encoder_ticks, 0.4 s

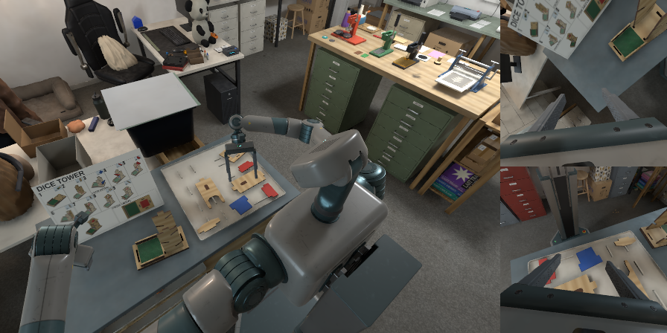R joints 68 29 -71 84 -71 102 -90, 527 -102 142, -57 28 -77, 51 86 -7, 111. L joints -15 81 36 124 -108 98 -16, 467 591 300, 37 23 -90, -58 -70 -41, 90. Torso joints 805. Base. Camera -95 356 1087, 52 -42 -75, -61 -79 2
2822,2375,1237,3006,1243,3208,1019,111,1872,2974,2458,3462,815,3166,1863,90,805,0,0,2048

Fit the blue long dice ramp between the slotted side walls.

2856,2236,1078,2830,1271,3240,756,111,1872,2974,2458,3463,815,3166,1863,90,806,0,0,2048
